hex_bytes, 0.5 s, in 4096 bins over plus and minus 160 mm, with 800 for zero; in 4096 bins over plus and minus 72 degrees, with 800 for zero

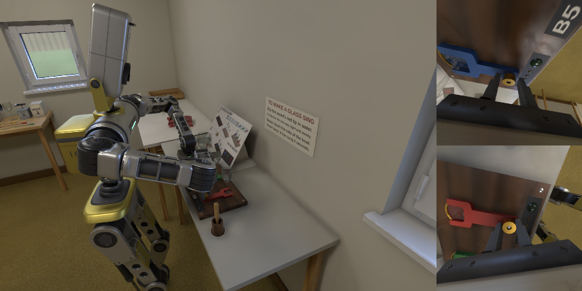R -90 695 851, 0 100 0, -69 0 -72, 27. L -206 691 1132, -18 88 44, -93 0 -38, 37. Base. Camera 746, -2 46 89, 100 5 0

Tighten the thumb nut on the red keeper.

7FB7FD802804801E96DD77F480383680C9AB839AA8800800800
